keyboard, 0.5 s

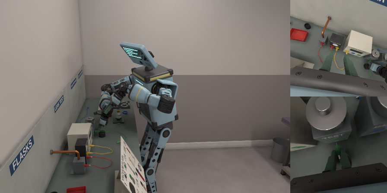R -383 918 1745, -42 91 -4, -11 -1 99, 13. L -253 602 1429, -62 77 -14, -21 1 98, 31. Base. Camera 1776, 1 32 95, 100 -2 0

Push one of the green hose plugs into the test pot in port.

R> a16 r1 j1 x13
